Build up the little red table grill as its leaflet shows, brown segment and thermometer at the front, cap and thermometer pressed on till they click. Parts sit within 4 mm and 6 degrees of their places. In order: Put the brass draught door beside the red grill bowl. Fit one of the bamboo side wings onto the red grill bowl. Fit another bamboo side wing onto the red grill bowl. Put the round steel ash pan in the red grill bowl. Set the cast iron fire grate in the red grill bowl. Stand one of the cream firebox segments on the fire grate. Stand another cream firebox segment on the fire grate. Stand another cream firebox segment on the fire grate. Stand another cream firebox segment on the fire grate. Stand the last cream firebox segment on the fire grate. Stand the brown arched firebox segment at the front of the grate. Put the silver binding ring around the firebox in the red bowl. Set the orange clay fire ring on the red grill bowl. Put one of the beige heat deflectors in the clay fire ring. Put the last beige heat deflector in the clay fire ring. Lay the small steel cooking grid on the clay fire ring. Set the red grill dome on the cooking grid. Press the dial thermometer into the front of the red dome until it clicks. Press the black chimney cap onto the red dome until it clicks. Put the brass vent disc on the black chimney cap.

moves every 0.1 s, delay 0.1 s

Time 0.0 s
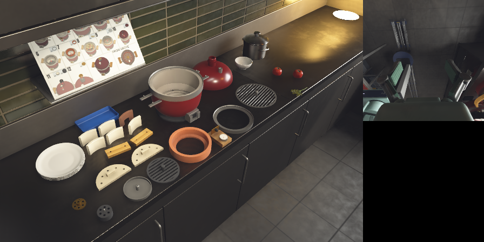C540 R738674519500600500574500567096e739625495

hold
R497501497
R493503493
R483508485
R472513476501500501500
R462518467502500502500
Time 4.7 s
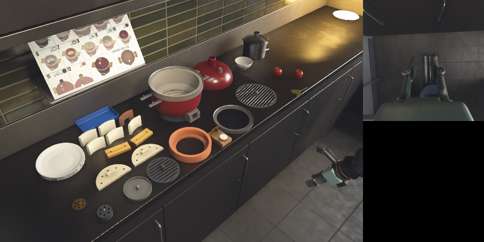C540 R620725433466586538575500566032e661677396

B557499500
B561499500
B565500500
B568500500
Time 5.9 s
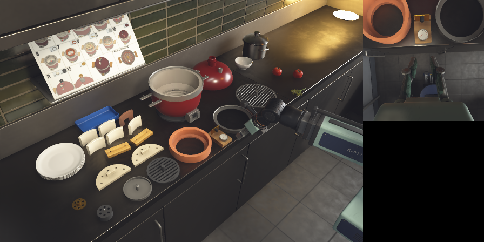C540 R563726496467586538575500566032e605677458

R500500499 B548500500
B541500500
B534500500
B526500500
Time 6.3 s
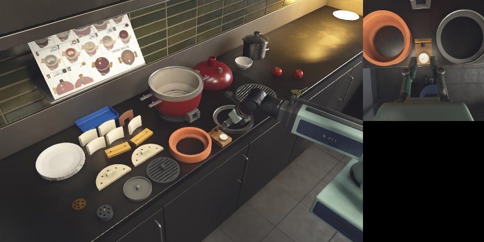C540 R549726512467586538575500566032e588677477

B518500500
B510500500
hold
hold
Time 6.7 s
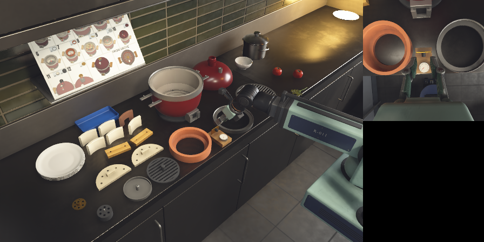C540 R545726516467586538575500566032e585677481

hold
hold
hold
R500504500
R499509501
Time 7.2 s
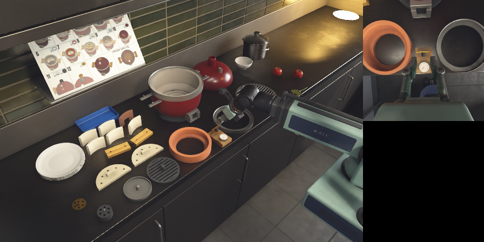C540 R545726516467586538575500566032e585677481

R500517500
R501524498
R502528498
R500529499
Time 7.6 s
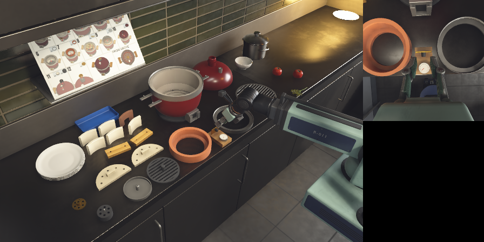C540 R545731516467586538575500566032e585682480

R496528504
R493526507
R493522508
R494516507
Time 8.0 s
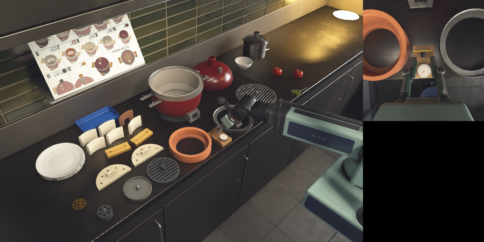C540 R544739517467586538575500566032e584688481

R497510504
hold
hold
hold
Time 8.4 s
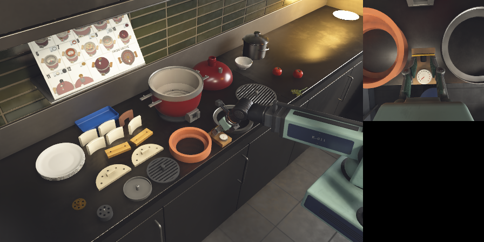C540 R543744518466586538575500566032e583691483

R500500500500499500468
hold
hold
hold
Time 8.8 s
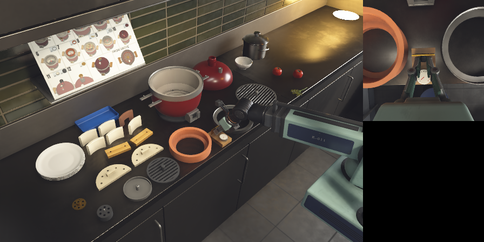C540 R543744518466586537574500567013e583691483

hold
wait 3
R500494500
R500488500
R499478501
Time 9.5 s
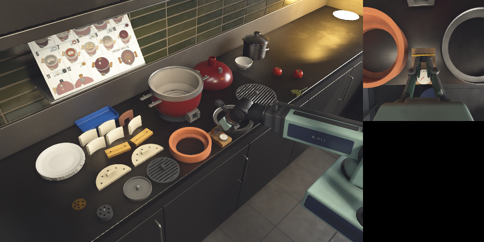C540 R543742518466586537574500567012e583690483

R497471503
R488468513500500499500
R479467523499500499500
R469470534
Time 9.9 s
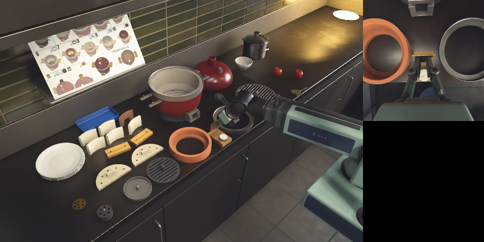C540 R541734520467587537574500567012e582685484

R463474541498501499500
R459480545498500498500
R459487546498500498500
R464495540
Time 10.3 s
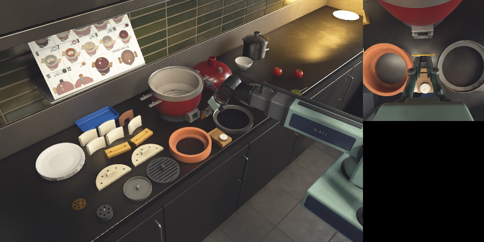C540 R527725535469588535574500567012e566676500

R472504532499500499500
R482511521
R490515511
R496513504
